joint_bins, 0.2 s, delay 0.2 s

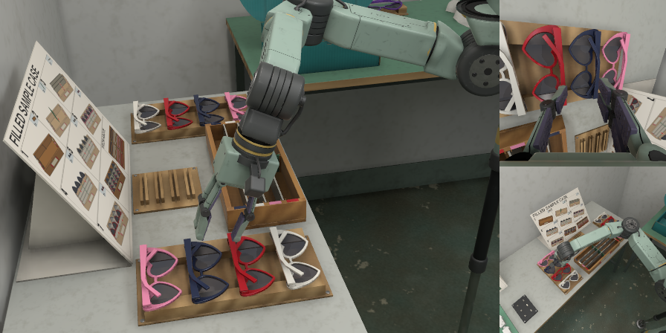R joints 7 105 -89 95 -97 84 -14, 708 377 88, 37 9 -93, 90 23 38, 50. Torso joints 618. Base. Camera 583 1171 693, 8 -85 -52, -100 -7 -3

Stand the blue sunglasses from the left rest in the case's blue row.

127 128 127 127 127 128 129 106 128 128 128 128
